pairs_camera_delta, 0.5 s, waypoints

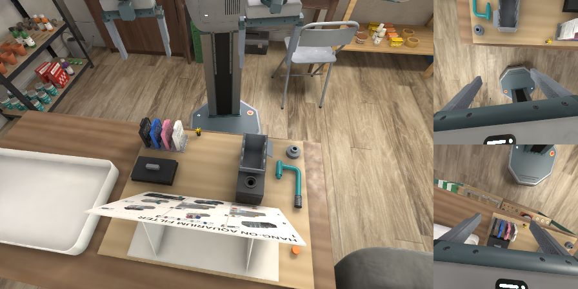R -221 -285 694, 5 56 82, 100 -5 -3, 128. L 144 -251 667, 5 56 82, -100 5 3, 128. Base. Camera 696, -5 -57 -82

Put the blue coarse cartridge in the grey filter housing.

R: position x=+0 y=+0 z=+0 rotation rx=-0.1 ry=+0.0 rz=+0.0 | L: position x=+0 y=+0 z=+0 rotation rx=-0.1 ry=+0.1 rz=+0.1 | base forward=+83 left=+113 turn_left=-6.2
